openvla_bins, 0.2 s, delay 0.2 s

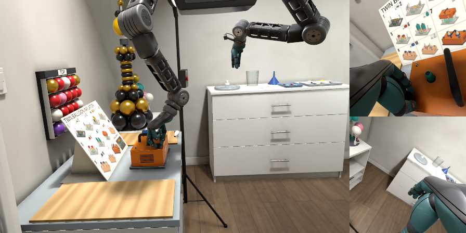R 345 -286 1566, 6 97 22, 7 -22 97, 96, tips 15 -12 123, 21 106 124, 4 106 125, -13 107 122. L -75 117 1186, 5 98 20, 89 -14 43, 16, tips 17 -29 124, 24 -58 126, 6 -61 125, -11 -43 56. Base. Camera 476, -6 -97 -22

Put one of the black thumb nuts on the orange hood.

128 128 128 128 128 128 255 128 128 128 128 128 128 128 128 128 128 128 128 128 128 129 133 210 145 2 128 128 128 128 128 128 128 128 128 128 128 128 128 128 128
